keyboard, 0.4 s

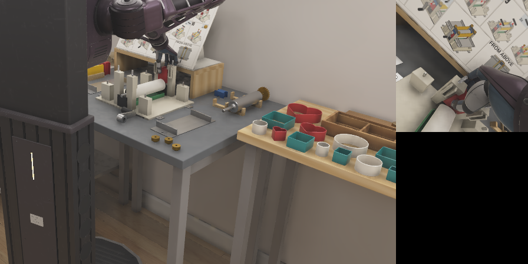R -94 493 1676, -3 100 1, 54 1 84, 24, tips 13 20 105, 18 56 105, 3 56 105, -11 55 102, -24 53 92. Base. Camera 1415, 3 40 91, 100 -8 0

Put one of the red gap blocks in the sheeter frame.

> f6 z2 thumb 1 -21 5 index 1 13 3 middle 0 6 1 ring 0 5 1 little -1 3 0
